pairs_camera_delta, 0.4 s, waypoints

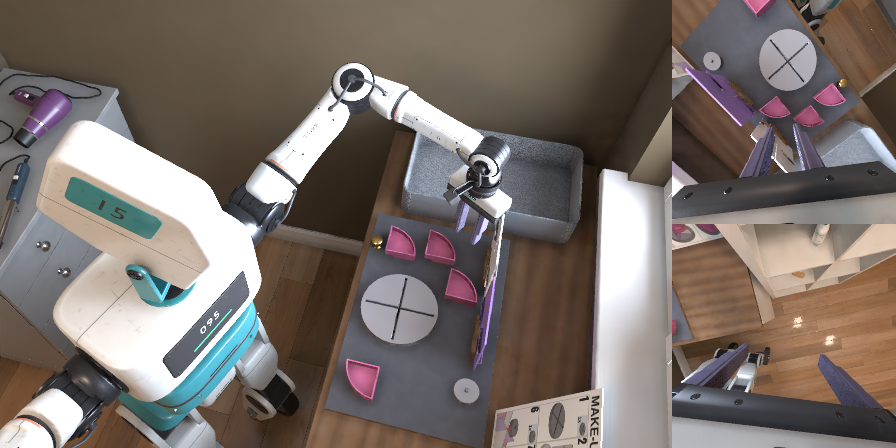R -192 572 901, 2 56 83, -58 68 -44, 128. L 297 17 1395, 1 56 83, -68 -60 42, 36. Base. Camera 1418, -2 -56 -83

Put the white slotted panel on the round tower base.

R: position x=+0 y=+0 z=+0 rotation rx=+0.1 ry=+0.0 rz=+0.0 | L: position x=+77 y=-4 z=+43 rotation rx=-0.5 ry=-13.4 rz=-21.3
